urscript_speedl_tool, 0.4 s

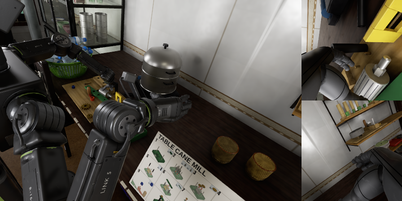R 91 257 376, 17 33 93, 98 -10 -15, 81, tips 13 -10 103, 18 89 104, 3 90 105, -11 90 102, -24 88 86. L -225 667 989, -52 83 21, -56 -15 -81, 63, tips 13 -2 105, 20 -77 105, 5 -77 105, -8 -34 56, -18 -33 50. Base. Camera 752, 8 59 80, 99 -14 0

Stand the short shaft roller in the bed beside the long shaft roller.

speedl(in_tool([0.000, 0.000, 0.000, 0.00, 0.00, 0.00]), a=5) # right
rq_move(0) # right
set_thumb([0.000, 0.000, 0.000]) # right
set_index([0.000, 0.000, 0.000]) # right
set_middle([0.000, 0.000, 0.000]) # right
set_ring([0.000, 0.000, 0.000]) # right
set_little([0.000, 0.000, 0.000]) # right
speedl(in_tool([0.038, -0.008, 0.006, -0.04, -0.10, 0.11]), a=5) # left
rq_move(56) # left
set_thumb([0.000, 0.000, 0.000]) # left
set_index([0.000, 0.000, 0.000]) # left
set_middle([0.000, 0.000, 0.000]) # left
set_ring([0.000, 0.000, 0.000]) # left
set_little([0.000, 0.000, 0.000]) # left
set_base([0.000, 0.000, 0.000])
